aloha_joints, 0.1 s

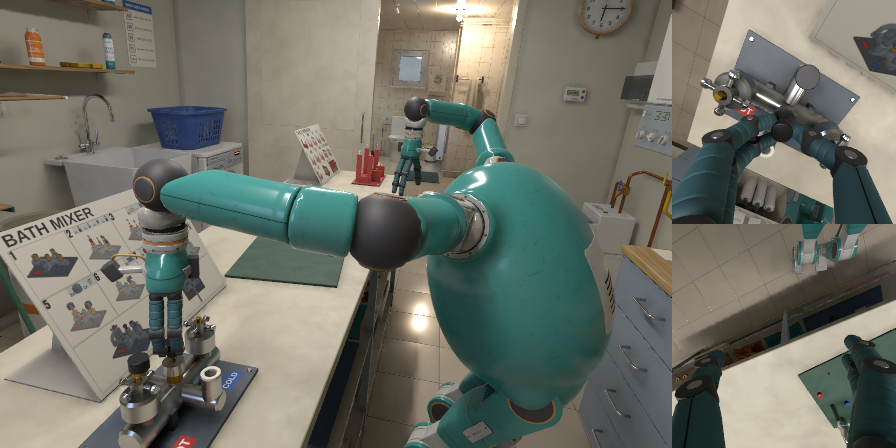R joints 138 93 -81 130 123 -96 -20, 345 -239 201, 0 -1 -100, 4 100 -1, 126, tips 0 -75 146, 12 74 147, -12 74 147. L joints 121 125 -97 87 -80 94 -58, 326 657 126, -2 5 -100, 71 -70 -5, 14, tips 0 16 145, 12 -16 146, -12 -14 146. Torso joints 401. Base. Camera -151 974 501, 50 -80 -33, -84 -54 5
[2.108, 2.182, -1.691, 1.511, -1.398, 1.647, -1.021, 0.11, 0.000, 0.016, 0.145, 0.012, -0.016, 0.146, -0.012, -0.014, 0.146, 2.404, 1.624, -1.413, 2.273, 2.142, -1.680, -0.346, 1.00, 0.000, -0.075, 0.146, 0.012, 0.074, 0.147, -0.012, 0.074, 0.147, 0.401, 0.000, 0.000, 0.000]

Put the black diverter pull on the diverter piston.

[2.104, 2.183, -1.697, 1.515, -1.396, 1.637, -1.020, 0.00, 0.000, 0.001, 0.139, 0.012, -0.004, 0.142, -0.012, -0.004, 0.143, 2.404, 1.624, -1.413, 2.273, 2.142, -1.680, -0.346, 1.00, 0.000, -0.075, 0.146, 0.012, 0.074, 0.147, -0.012, 0.074, 0.147, 0.401, 0.000, 0.000, 0.000]
